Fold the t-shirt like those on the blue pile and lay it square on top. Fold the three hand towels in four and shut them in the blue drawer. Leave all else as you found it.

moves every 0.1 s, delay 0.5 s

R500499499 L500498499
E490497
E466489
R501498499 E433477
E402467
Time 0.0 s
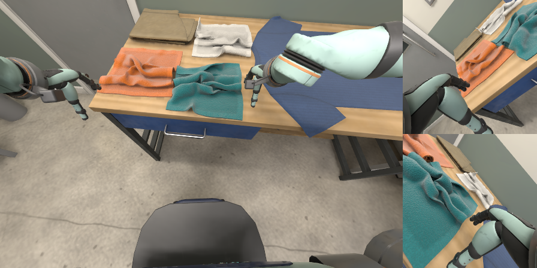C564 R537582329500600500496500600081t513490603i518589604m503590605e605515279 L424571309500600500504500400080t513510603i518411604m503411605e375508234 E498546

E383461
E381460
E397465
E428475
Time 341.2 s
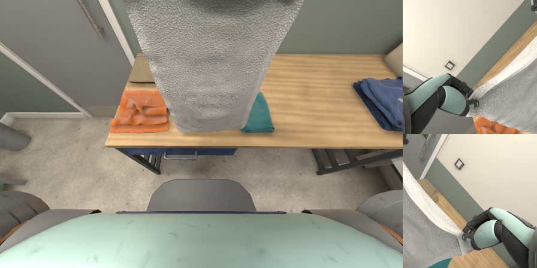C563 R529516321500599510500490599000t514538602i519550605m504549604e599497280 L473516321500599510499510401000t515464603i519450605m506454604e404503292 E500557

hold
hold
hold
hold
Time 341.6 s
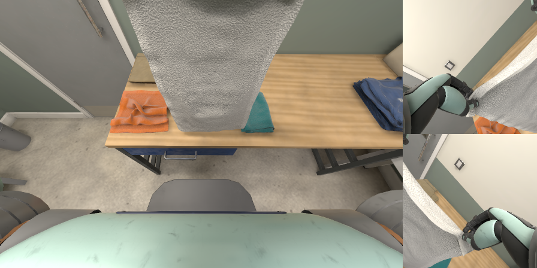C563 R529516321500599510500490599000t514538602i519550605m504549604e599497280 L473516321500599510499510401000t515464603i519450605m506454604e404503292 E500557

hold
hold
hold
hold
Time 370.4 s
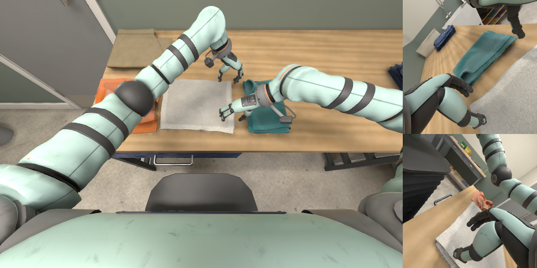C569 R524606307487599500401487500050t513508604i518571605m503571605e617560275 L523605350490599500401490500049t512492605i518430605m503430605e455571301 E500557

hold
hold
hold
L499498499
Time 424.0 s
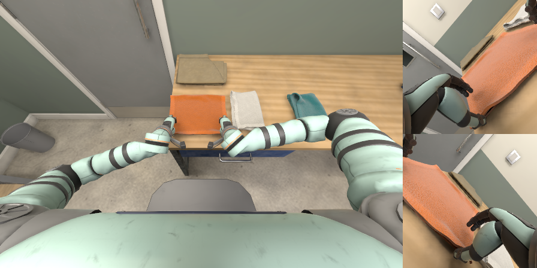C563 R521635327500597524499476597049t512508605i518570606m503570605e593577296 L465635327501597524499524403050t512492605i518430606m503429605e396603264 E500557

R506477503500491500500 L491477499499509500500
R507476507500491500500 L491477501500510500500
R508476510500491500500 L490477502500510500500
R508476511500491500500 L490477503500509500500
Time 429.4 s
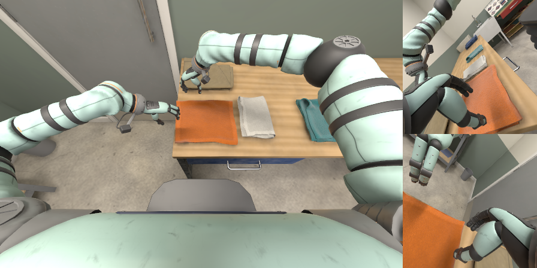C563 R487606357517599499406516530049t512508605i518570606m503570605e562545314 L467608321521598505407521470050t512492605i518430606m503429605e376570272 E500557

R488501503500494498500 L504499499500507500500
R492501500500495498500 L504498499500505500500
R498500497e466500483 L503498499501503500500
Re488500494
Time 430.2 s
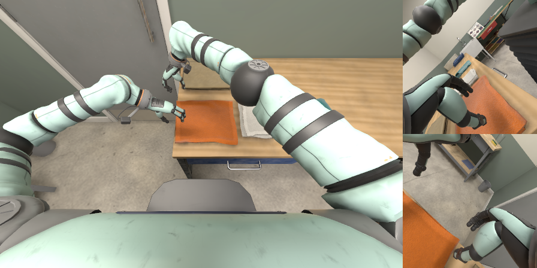C563 R470609362524597500403524500049t512508605i518570606m503570605e522552305 L472609321525597500403525499050t512492605i518430606m503429605e381573278 E500557

hold
R502501497 L501501499
R502508498500500501500e505512505 L501508499e501511502
R501517498499500500500e513525511 L501517499499500500500e500519503
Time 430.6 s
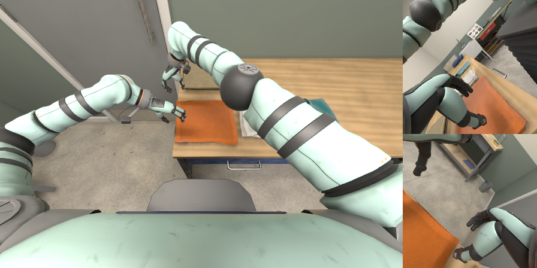C563 R470609362525597500403525500049t512508605i518570606m503570605e519552303 L472609321525597500403525500050t512492605i518430606m503429605e382573279 E500557

R501523500499500500500e518536514 L502523500e499525504
R501525500e517541513 L501525501e499527504
R502521499e516540511 L501522500e498524504
R502517498e513537509 L501519498e497521504
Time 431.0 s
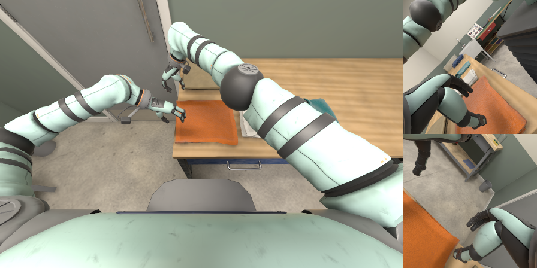C563 R470609362525597500403525500049t512508605i518570606m503570605e519552303 L472609321525597500403525500050t512492605i518430606m503429605e382574278 E500557

R501516497e509536508 L501517497e497520505
R501513497e508536508 L501514498e496519506
R501507498501500500500e507530507 L501508499e496515506
R501499498e502514503 L501501499501500500500
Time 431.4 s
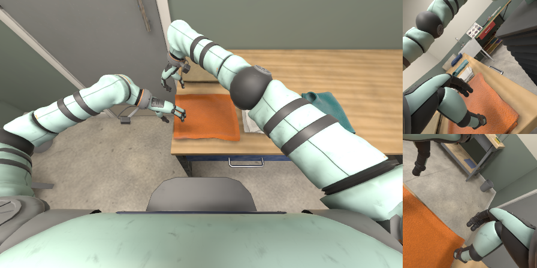C565 R469611358525597499403525499049t512508605i518570606m503570605e526557304 L472610317525597499403525500050t512492605i518430606m503429605e381574275 E500557

L501497499
hold
R502500497
hold
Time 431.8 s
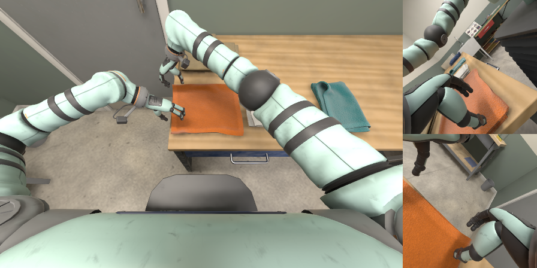C568 R469608353525597499403525499049t512508605i518570606m503570605e531563303 L472607311525597500403525500050t512492605i518430606m503429605e379572272 E500557

R501501500t501499500m500501500 L500501500i500499500
R501505499 L499505499
R501510498i500501500 L498510498t501501500i500498500m500499500
R501513498t500499500m500501500 L497513498
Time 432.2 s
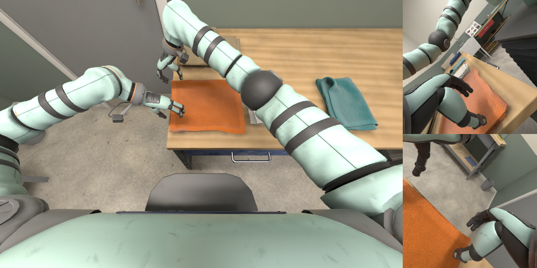C569 R469604351525597500403525500049t512508605i518570606m503570605e533564302 L472605309525597501403525500050t512492605i518430606m503429605e378570271 E500557

R500513498t500499500i500502500m500501500 L497514499t500502500i500498500m500498500
R500513498 L497513499
R501510498t500499500m500501500 L498510499499500501500t500501500
R501504498
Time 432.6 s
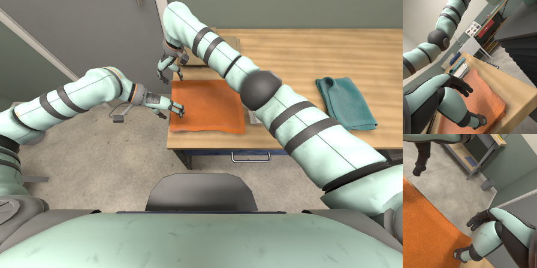C569 R469606351525597500403525500050t513508605i518570606m503571605e532564302 L471606309525597500403525500050t512492605i518429606m503429605e378571270 E500557

L501500499
hold
hold
hold
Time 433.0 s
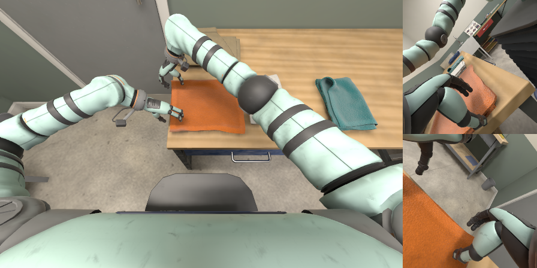C569 R469613351525597500403525500052t513507605i518572606m503572605e531566301 L470612309525597500403525500053t513494605i518427606m503428605e378574268 E500557

hold
hold
R502498498 L502499500
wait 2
R501505498 L500505498501499499500
R500511497 L499510498
R500508497 L500507498
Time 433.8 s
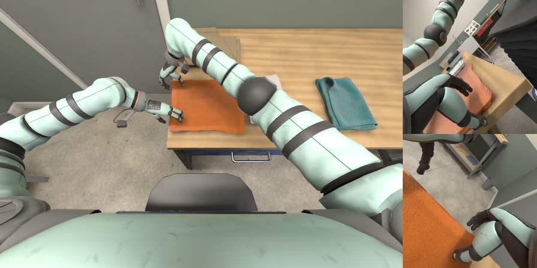C569 R469614351525597500403525500053t513507605i518572606m503572605e531567301 L469614309524597499403524500054t513494605i518427606m503427605e379574268 E500557

hold
R501498498500500501500
hold
hold
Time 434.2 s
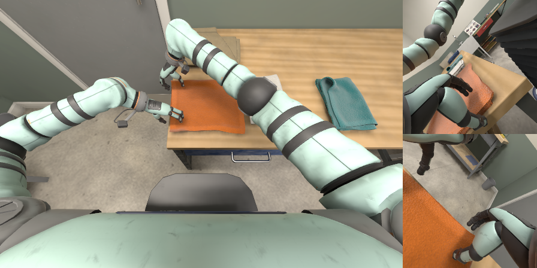C569 R469615351525597500403525500053t513507605i518572606m503572605e531568300 L469615309525597500403525499054t513494605i518427606m503427605e379575267 E500557

R501500499 L500500499
R501501499 L500502499
R501501498e499496501 L501502499
R502501498e500496501 L501502499
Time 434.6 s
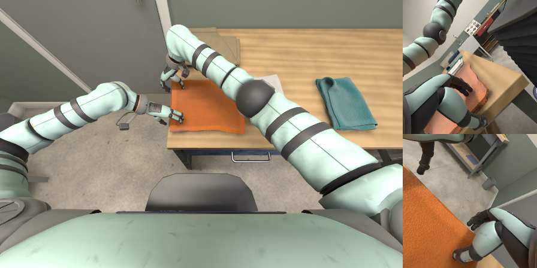C569 R469618350525597500403525500053t513507605i518572606m503572605e531568300 L469617309525597500403525499054t513494605i518427606m503427605e379577266 E500557

Re499497500
R502500498
hold
hold
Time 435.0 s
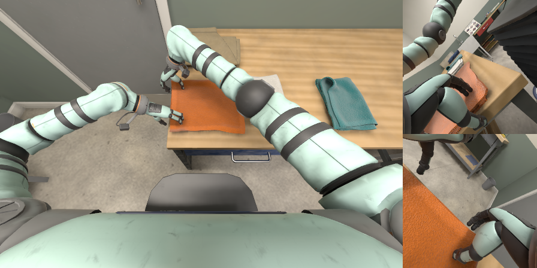C569 R469618351524597500403524500053t513507605i518572606m503572605e530568300 L469618309525597500403525499054t513494605i518427606m503427605e379577266 E500557

R501498499t500502500i500498500m500497500 Lt500498500i500502500m500503500
R500498499t500505500i500497500m500498500 L499498499t500496500m500502500
R499498498t501519498i499489499m500494499 Lt501482498i500510499m500506499
R499498498t500504500i500497500m500496500 L499499499t500496500i500503500m500505500
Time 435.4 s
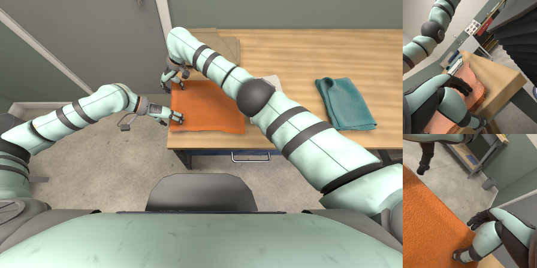C568 R469619351524597500403524500053t513506605i518572606m503572605e531568300 L469619309525597500403525499054t513494605i518427606m503427605e379578266 E500557

R499498498t500504500i500496500m500495500e497494501 L498499499t500497500i500505500m500505500
R499498498t500509499i500493499m500496500e497493502 L498498500t500503500i500505500m500505500
R499498499t502526493i500482496m500492498e497495501 L498498500i500505500m500505500
R499498499t504540485i499474492m500487496e496496500 Lt500501500i500505500m500505500
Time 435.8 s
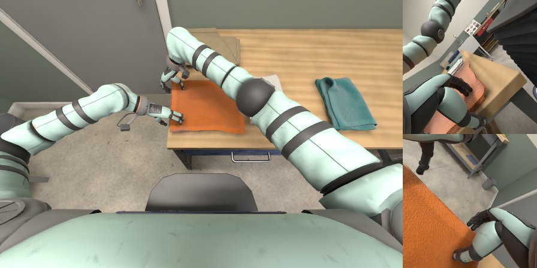C568 R468619351524597500403524500052t513507605i518571606m503571605e530567300 L469619309525597500403525499052t513493605i518428606m503428605e379577266 E500557

R499498498t504537483i499476491m500486496e496496500 L499499499i500505500m500505500
Rt503524488i499481493m500488497e497495501 L498498499i500505500m500505500
R500498499t503521489i500480493m500490498 L498498499i500505500m500505500
R500498499t504522488i502479492m500491498 L499499499i500506500m500505500
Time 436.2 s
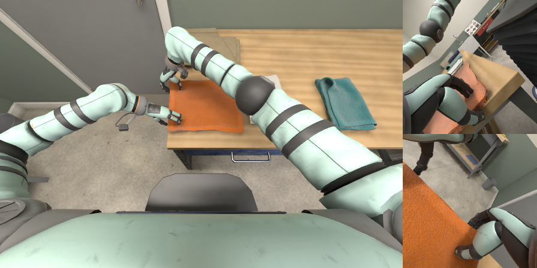C568 R467619351525597500403525500039t513513604i518564605m504565605e529566301 L468619310525597500403525499041t513486604i518433605m503433605e379577266 E500557

R499498498t504524486i503478490m501490497 L499499499i500506500m500505500
R499499499t505525486i503477490m501490497 L499498499i500506500m500505500
R499498499t505526485m501490496e495494500 L498498499i500507500m500505500
R499498498t504527485i500475489m500489496e497494501 Li500507499m500505500
